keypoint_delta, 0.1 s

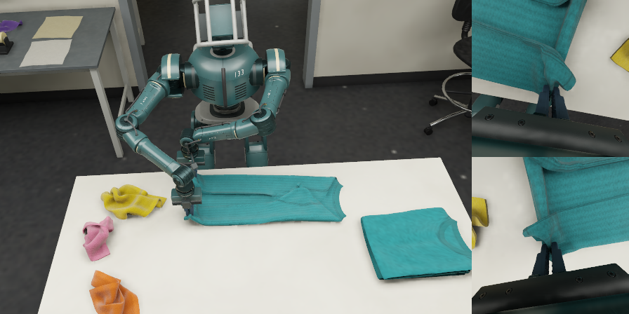R -236 1429 1116, 0 100 1, 100 0 3, 7. L -235 1427 1315, -1 100 1, -100 -1 -4, 7. Base. Camera 2281, -3 71 70, 100 4 0

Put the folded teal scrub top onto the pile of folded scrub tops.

R509480500505500500496500499 L509480500505500500496500499 B500500500
